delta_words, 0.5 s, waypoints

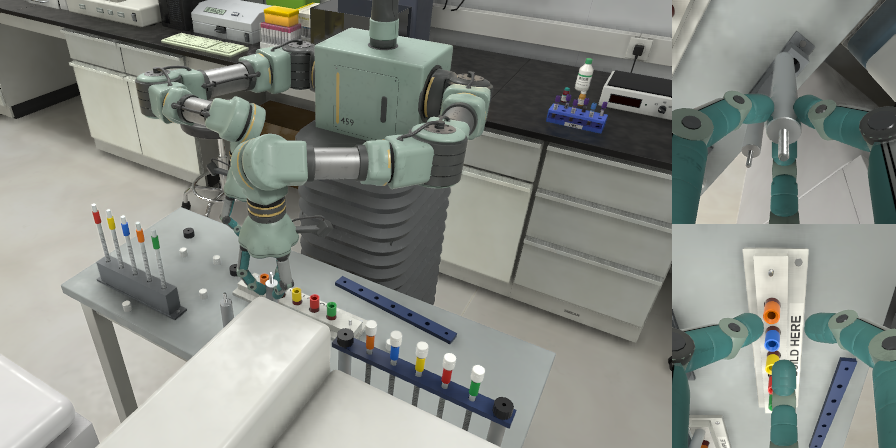R -166 668 948, 0 100 0, 87 0 49, 32, tips 0 -24 146, 20 12 147, -21 12 147. L -103 634 726, 0 100 -1, 60 0 -80, 16, tips 0 16 146, 14 -8 146, -14 -8 146. Base. Camera 831, 1 57 82, 100 -1 0

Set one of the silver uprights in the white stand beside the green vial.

R left 19 up 50 near 147 open 1t500501500i500500500m500500500 L right 131 up 17 away 76 ccw 31 close 15t500488494i484509491m516508491 B500500500
